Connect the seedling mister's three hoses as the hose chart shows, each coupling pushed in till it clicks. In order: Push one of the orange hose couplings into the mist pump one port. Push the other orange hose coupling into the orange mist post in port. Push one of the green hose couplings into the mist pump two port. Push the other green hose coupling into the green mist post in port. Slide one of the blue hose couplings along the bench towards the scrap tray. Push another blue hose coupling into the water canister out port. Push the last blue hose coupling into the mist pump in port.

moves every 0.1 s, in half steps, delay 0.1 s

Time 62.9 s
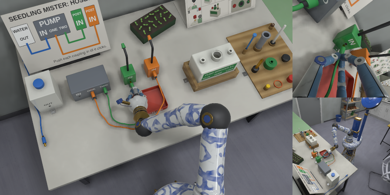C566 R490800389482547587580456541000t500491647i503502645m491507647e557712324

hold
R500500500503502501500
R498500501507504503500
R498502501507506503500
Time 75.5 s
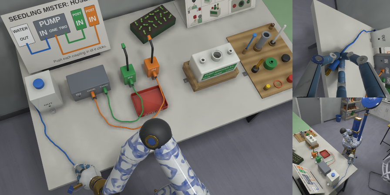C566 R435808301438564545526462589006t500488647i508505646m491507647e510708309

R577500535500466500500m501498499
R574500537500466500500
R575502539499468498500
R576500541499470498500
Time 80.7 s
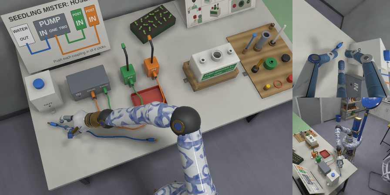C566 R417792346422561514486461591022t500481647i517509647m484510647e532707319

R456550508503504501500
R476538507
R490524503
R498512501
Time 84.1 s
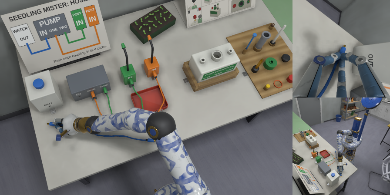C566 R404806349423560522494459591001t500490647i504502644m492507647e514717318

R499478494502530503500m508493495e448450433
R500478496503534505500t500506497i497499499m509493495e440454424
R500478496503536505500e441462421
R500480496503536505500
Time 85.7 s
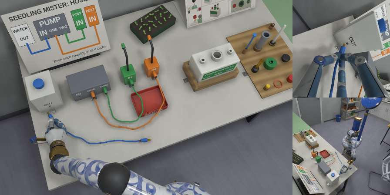C566 R402799350467546582572456554000t500490647i503502644m492507647e479715277

hold
hold
hold
R497498502500506500500
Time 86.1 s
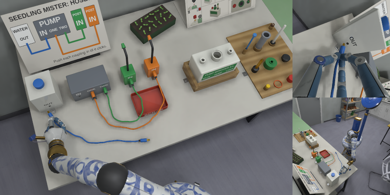C566 R401800351468545583573455552000t500490647i503502644m492507648e478717277

R495498503500514500500
R492500502497520499500
R490500503497524499500
R490498506499528498500
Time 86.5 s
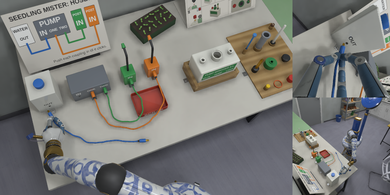C566 R400800352476546585577455546000t500490647i503502644m492507648e477721278

R491498505499526498500
R494498506497520499500
R497498507500512500500
hold
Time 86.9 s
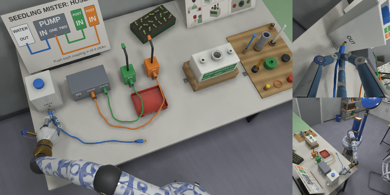C566 R399800353492548588584455532000t500490647i503502644m492507648e473731278

R498500501
R500500500500500500500
R500500500
hold
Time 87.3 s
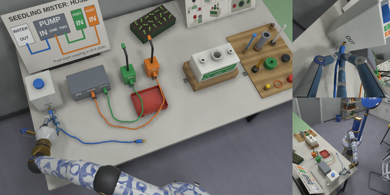C566 R399800354494547588584455530000t500490647i503502644m492507648e473734278

hold
R501498502
R504498502
hold
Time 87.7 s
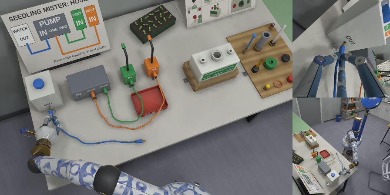C566 R399800354494547588584455530000t500490647i503502644m492507648e473733278

R502498503
hold
hold
hold
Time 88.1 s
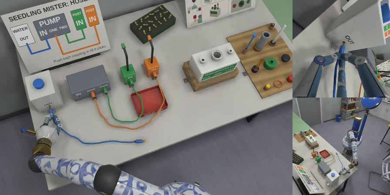C566 R399800355494547588584455530000t500490647i503502644m492507648e473733279

hold
R498500501500502500500
R496500500497508499500
R494500501497508499500
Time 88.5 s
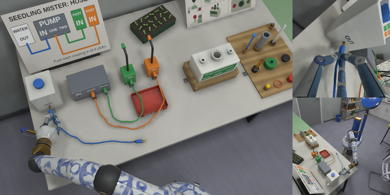C566 R399800355495547588584455529000t500490647i503502644m492507648e473734279

R497500507
R498500508500502500500
R497500507
R497500507
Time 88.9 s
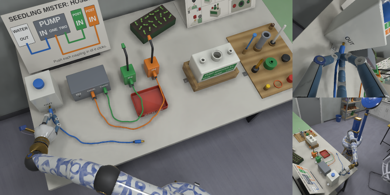C566 R399800356498549587585455527000t500490647i503502644m492507648e472738279

hold
R499498503
hold
hold
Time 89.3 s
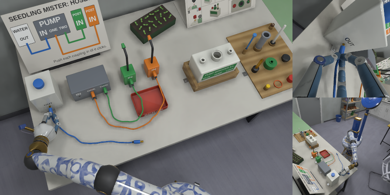C566 R398800357498549587585455526000t500490647i503502644m492507648e472740280

hold
R499500503
R499500505
R499500505505494501500t500505498i500500499m506495496
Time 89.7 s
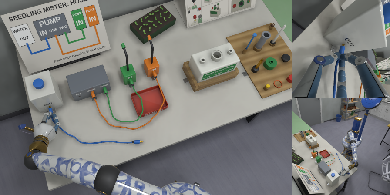C566 R398800357498549587585455526001t500490647i504502645m492507648e472740280

R500500504514484503500m506494496
R503498505518478503500i499499499m507494495
R504500507519478505500t500506497i497498499m508493495
R505502509519478505500t500507497m509493495
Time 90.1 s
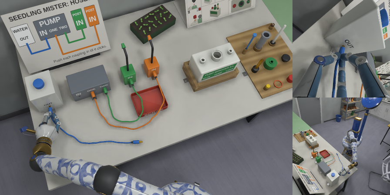C566 R398800357489542590583454531001t500490647i504503644m492507648e473734278

R504502511519478505500
R504502511521476504500i496498498
R503502510522476505500i497498498
R503502510516482504500t500507496i496497497m510492494
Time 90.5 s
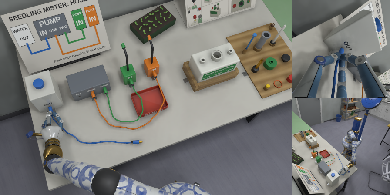C566 R398800358473528592579452538001t500490647i504503645m492507647e473730275

R501502513
R499500517
R495498519
R495498522
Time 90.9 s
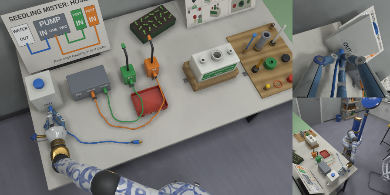C566 R399800359465522591577451541000t500490647i504502644m492507647e472730274

R494498525
R494498525
R495496522
R492498526
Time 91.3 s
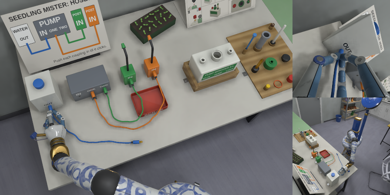C566 R398800360465522591577451541000t500490646i503501644m492506646e472731275

R490498527
R491498528
hold
hold
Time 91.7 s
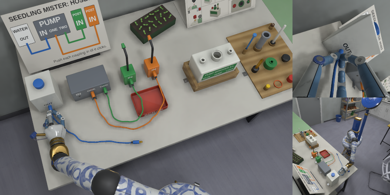C566 R398800360466522591577451541000t500489647i503501644m492506646e472731275

R498498508
R502498492
R505498485
R506498487500498500500i496499498
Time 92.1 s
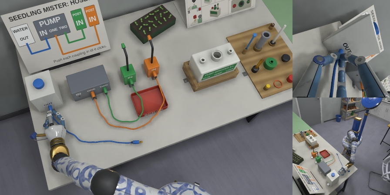C566 R398800360466521591577451541000t500489647i504501644m493506647e472730275

R505498492493498497500t500505498i499501500m504496497e500486493
R502498496485500495500t500497499i506505501m496501499
R502496499479500492500t500491500i511508502m491504500
R502494499475500489500t500491500i511507502m491505500
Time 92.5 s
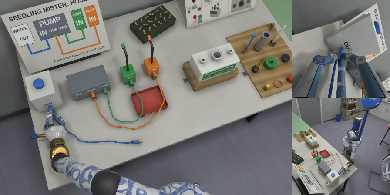C566 R399800358465529589576452545003t500489646i507503645m492505646e473727274

R501490497481500492500m493504501
R501486495492500498500
R505478492497502499500
R510470489498506501500
